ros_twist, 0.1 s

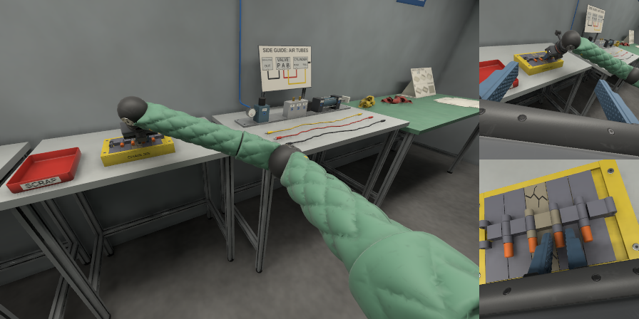R 941 120 910, 67 10 -73, 15 -99 0, 19. L 512 381 1104, 81 -58 -7, -59 -81 -1, 110. Base. Camera 146 -24 1230, 82 -27 -50, -31 -95 1

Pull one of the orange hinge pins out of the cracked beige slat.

right_twist: {linear: {x: 0.000, y: 0.000, z: 0.000}, angular: {x: 0.00, y: 0.00, z: 0.00}}
right_gripper: {position: 0.000}
left_twist: {linear: {x: 0.000, y: 0.000, z: 0.000}, angular: {x: 0.00, y: 0.00, z: 0.00}}
left_gripper: {position: 0.110}
cmd_vel: {linear: {x: 0.000, y: 0.000}, angular: {z: 0.00}}
